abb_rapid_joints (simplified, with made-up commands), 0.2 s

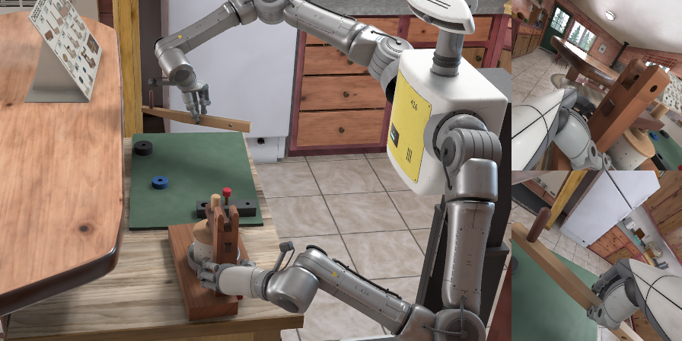R joints 96 63 -119 68 -81 96 -55, 591 -470 167, -21 10 -97, -41 -91 0, 12, tips 16 35 134, 26 63 136, 6 63 135, -11 46 60. L joints 9 41 -13 117 70 -41 50, 601 193 128, 5 -92 -40, -100 -4 -1, 72, tips 11 -7 134, 25 -95 136, 6 -95 136, -12 -95 131. Torso joints 798. Base. Camera 812 1472 1163, -18 -84 -52, -98 18 5
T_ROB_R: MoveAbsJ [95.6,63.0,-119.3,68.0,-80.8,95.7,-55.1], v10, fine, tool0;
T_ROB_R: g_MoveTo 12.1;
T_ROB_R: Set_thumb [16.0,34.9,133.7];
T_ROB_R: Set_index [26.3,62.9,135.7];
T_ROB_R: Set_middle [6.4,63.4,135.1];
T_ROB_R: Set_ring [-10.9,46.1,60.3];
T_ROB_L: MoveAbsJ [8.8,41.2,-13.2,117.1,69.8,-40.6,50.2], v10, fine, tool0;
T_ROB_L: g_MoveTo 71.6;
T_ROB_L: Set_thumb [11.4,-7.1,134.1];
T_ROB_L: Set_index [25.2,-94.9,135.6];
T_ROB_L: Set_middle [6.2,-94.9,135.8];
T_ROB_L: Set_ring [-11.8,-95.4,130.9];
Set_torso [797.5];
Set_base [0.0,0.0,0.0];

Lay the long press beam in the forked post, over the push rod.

T_ROB_R: MoveAbsJ [97.5,60.1,-117.7,68.0,-75.0,101.1,-47.1], v300, fine, tool0;
T_ROB_R: g_MoveTo 0.0;
T_ROB_R: Set_thumb [18.0,62.4,123.2];
T_ROB_R: Set_index [22.6,47.0,129.6];
T_ROB_R: Set_middle [5.7,50.1,128.7];
T_ROB_R: Set_ring [-10.9,46.0,60.3];
T_ROB_L: MoveAbsJ [8.7,41.2,-13.2,117.1,69.8,-40.6,50.1], v10, fine, tool0;
T_ROB_L: g_MoveTo 71.5;
T_ROB_L: Set_thumb [11.0,-6.3,133.7];
T_ROB_L: Set_index [25.3,-94.7,135.6];
T_ROB_L: Set_middle [6.1,-95.0,135.8];
T_ROB_L: Set_ring [-11.8,-96.2,130.9];
Set_base [0.0,0.1,0.0];
